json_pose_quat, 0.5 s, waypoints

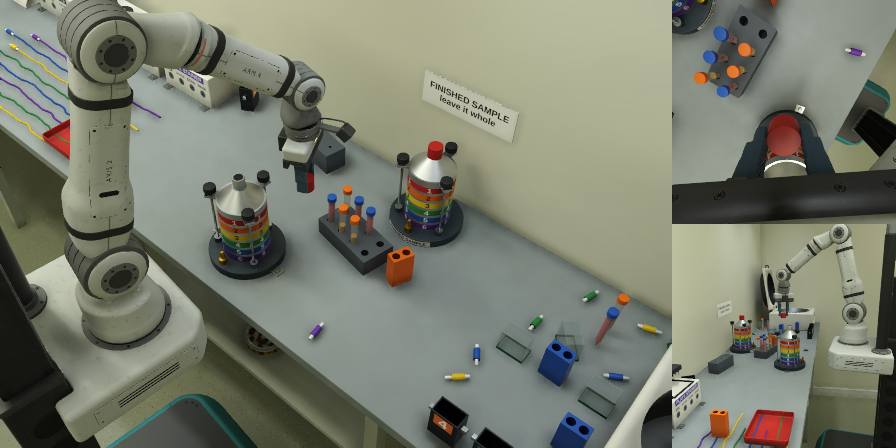R 464 -47 266, 1 0 -100, -84 -54 -1, 32. Base. Camera -170 -842 1203, 46 51 -72, 75 -67 0
{"arm": {"position": [0.464, -0.047, 0.266], "rotation": [0.002, -0.878, 0.479, -0.007], "gripper": 0.032}, "base": [0.000, 0.000, 0.000]}

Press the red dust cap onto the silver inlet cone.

{"arm": {"position": [0.405, 0.067, 0.283], "rotation": [0.005, -0.923, 0.385, -0.003], "gripper": 0.000}}
